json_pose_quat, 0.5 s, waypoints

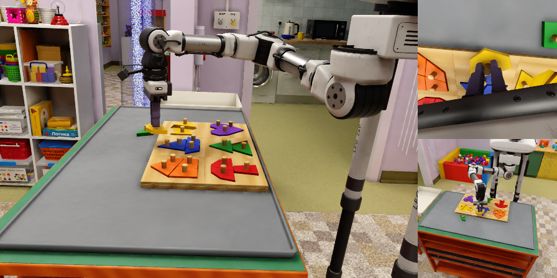R 722 -163 95, 0 0 -100, 31 -95 0, 13. Base. Camera 590 780 388, -2 -94 -34, -100 1 4
{"arm": {"position": [0.722, -0.163, 0.095], "rotation": [0.001, -0.987, -0.158, -0.001], "gripper": 0.013}, "base": [0.000, 0.000, 0.000]}

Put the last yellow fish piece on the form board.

{"arm": {"position": [0.674, -0.271, 0.089], "rotation": [-0.001, -0.886, -0.463, 0.000], "gripper": 0.000}}
